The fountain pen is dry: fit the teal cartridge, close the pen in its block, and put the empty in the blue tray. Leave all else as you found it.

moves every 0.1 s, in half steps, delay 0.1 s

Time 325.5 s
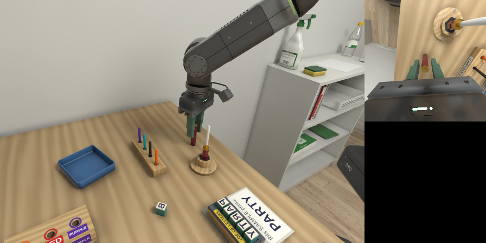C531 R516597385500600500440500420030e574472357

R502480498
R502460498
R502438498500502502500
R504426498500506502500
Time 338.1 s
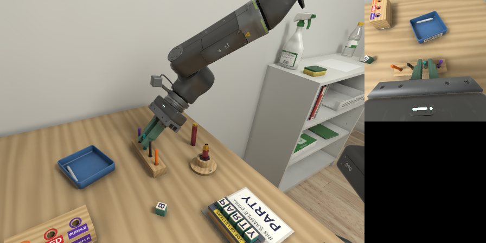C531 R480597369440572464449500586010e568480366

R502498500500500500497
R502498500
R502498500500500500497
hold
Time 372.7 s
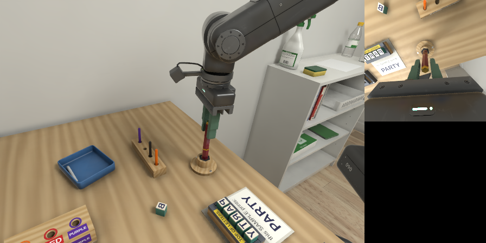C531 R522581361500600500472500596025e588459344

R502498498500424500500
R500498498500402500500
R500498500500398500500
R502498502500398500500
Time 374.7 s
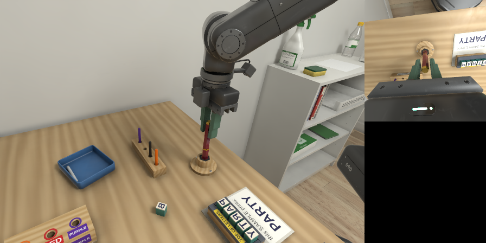C531 R523581361500600500552500414023e588459344

R500498500500400500500
R502498500500430500500
R502498500500470502500
hold
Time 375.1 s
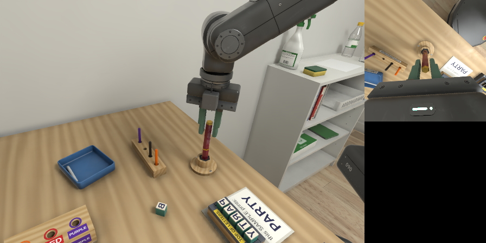C531 R522581361501600500596499473023e588459344

hold
R502500500500502500494
hold
R502498500500500500500
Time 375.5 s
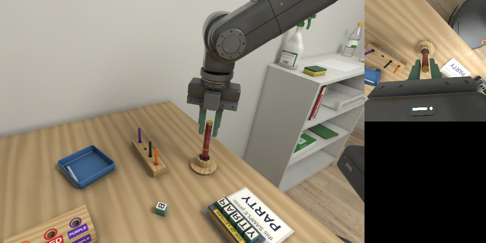C531 R522581361500600500597500476023e588459344

R502498500500500500494
hold
hold
R502498500500502500500
R502498500500534500495
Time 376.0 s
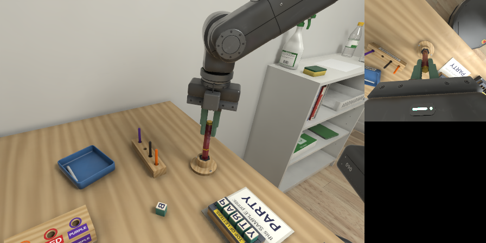C531 R522581361500600500597500476015e588459344

R502498500500576500500
R502500500500600500500
R502500500500604500500
R502500500500604500500
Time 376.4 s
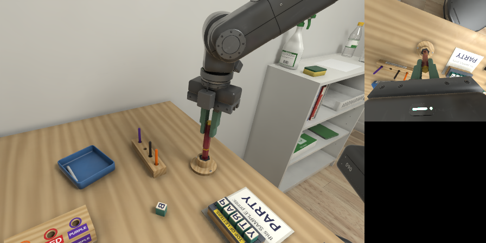C531 R522581361500600500576500435015e588459344

R502500500500606500500
R502500500500606500500
R502500500500606500500
R502500500500604500500
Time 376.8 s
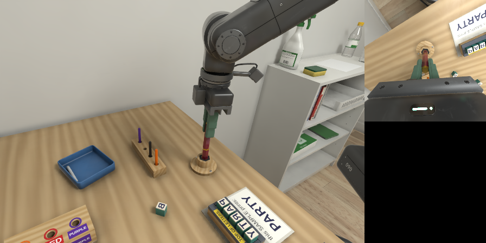C531 R522581361500600500509500400015e588459344

R502500500500604500500
R502500500500606500500
R502500500500606500500
R502500500500606500500
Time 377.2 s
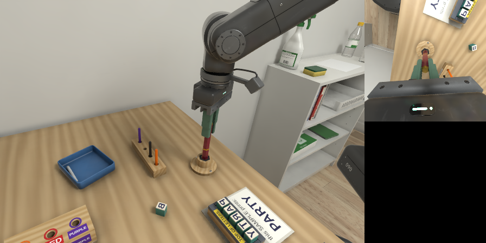C531 R522581361500600500437500422015e588459344

R502500500500606500500
R502500500500604500500
R502500500500604500500
R502500500500606500500
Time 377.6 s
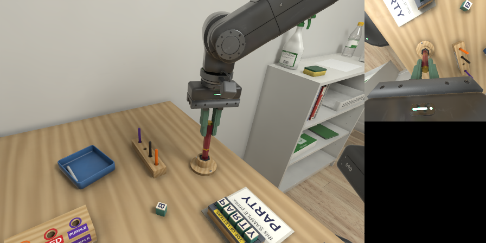C531 R522581361500600500401500489015e588459344

R502500500500606500500
R502500500500606500500
R502500500500604500500
R502500500500586500500
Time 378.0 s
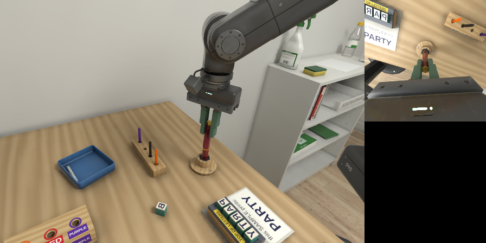C531 R522581361500600500421500562015e588459344

R502498500500564500500
R502498500500548500500
R502498500500540500500
R502498500500524500500
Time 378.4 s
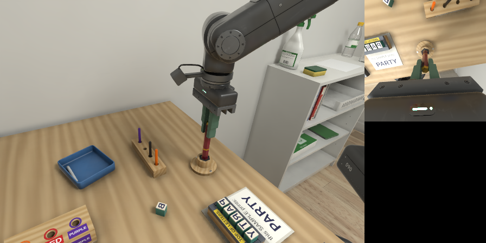C531 R522581361500600500461500592016e588459344

R502498500500510500504
hold
hold
hold
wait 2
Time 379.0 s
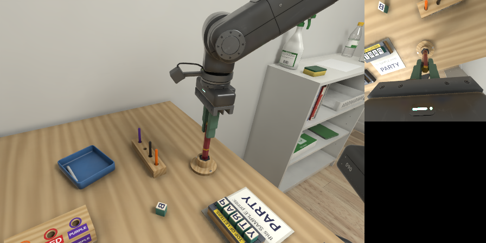C531 R522581361500600500470500595016e588459344

R502498500500504500524
hold
hold
hold
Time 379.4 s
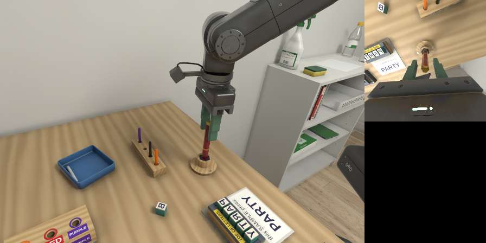C531 R522581361500600500472500596040e588459344

R502494500
R502478500
R502458500
R502438500
R508430500498500506500
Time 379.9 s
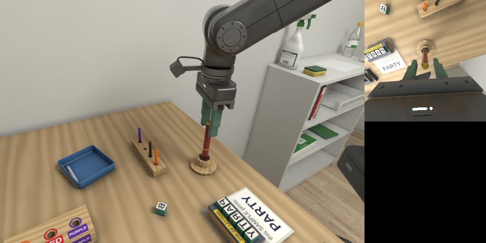C531 R522576361500600500472500596040e590457344

R522436504496500518500
R536448508494500530500
R546462510492500540500
R548474510492500542500
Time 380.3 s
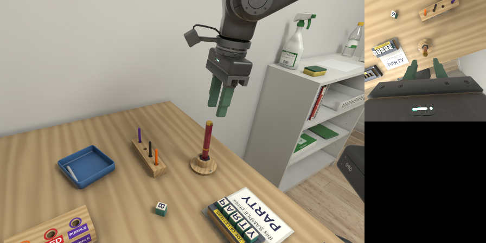C531 R526563362488599498472499596040e605449344

R538482508494500534500
R524488504496500520500
R512494502498500508500
hold
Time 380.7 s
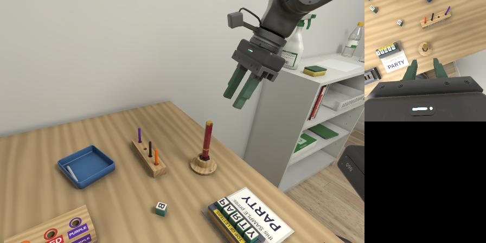C531 R534559364464593493473496596040e621443345

R500500500
hold
hold
hold
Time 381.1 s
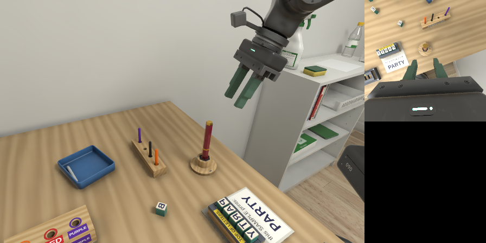C531 R534559364464593493473496596040e622443345

hold
hold
hold
hold
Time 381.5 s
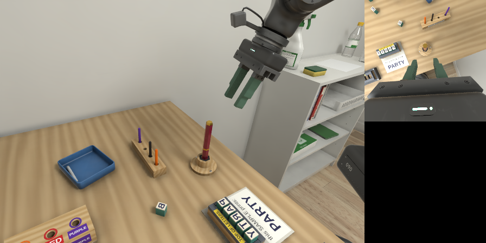C531 R534559364464593493473496596040e622443345

hold
hold
hold
hold
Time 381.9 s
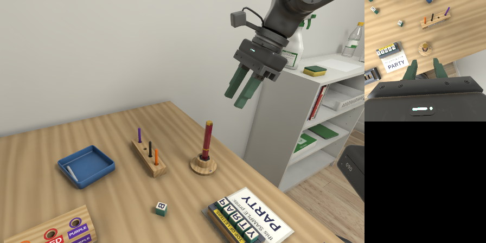C531 R534559364464593493473496596040e622443345

done
